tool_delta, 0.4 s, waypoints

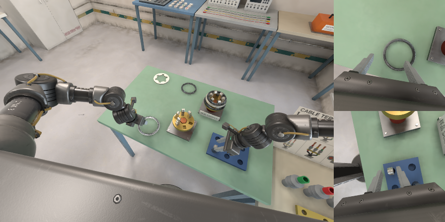R 261 659 249, -37 91 17, 43 0 90, 38. L -162 662 402, 9 91 41, 93 7 -36, 84. Base. Camera 758, 0 82 57, 100 0 0

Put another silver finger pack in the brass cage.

R490501527499500500493 L500500500 B500500500
